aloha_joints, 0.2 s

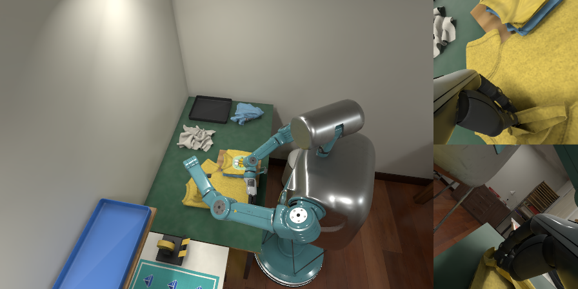R joints 38 25 -69 99 97 -48 -70, 279 75 30, -16 47 -87, -29 82 50, 0, tips 15 48 121, 23 53 124, 4 55 124. L joints 70 6 -64 48 61 -80 -38, 566 96 38, -14 45 -88, -25 85 47, 0, tips 17 -44 123, 22 -56 126, 4 -46 122. Torso joints 298. Base. Camera 164 594 1195, 30 -54 -78, -90 -43 -5
[1.229, 0.107, -1.117, 0.838, 1.062, -1.396, -0.655, 0.00, 0.017, -0.044, 0.123, 0.022, -0.056, 0.126, 0.004, -0.046, 0.122, 0.667, 0.431, -1.205, 1.735, 1.691, -0.840, -1.222, 0.00, 0.015, 0.048, 0.121, 0.023, 0.053, 0.124, 0.004, 0.055, 0.124, 0.298, 0.000, 0.000, 0.000]

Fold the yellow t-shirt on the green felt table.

[1.230, 0.087, -1.119, 0.813, 1.058, -1.388, -0.656, 0.00, 0.020, -0.074, 0.107, 0.019, -0.029, 0.113, 0.005, -0.041, 0.119, 0.655, 0.439, -1.194, 1.731, 1.715, -0.846, -1.251, 0.00, 0.019, 0.073, 0.107, 0.019, 0.034, 0.114, 0.005, 0.046, 0.120, 0.298, 0.000, 0.000, 0.000]
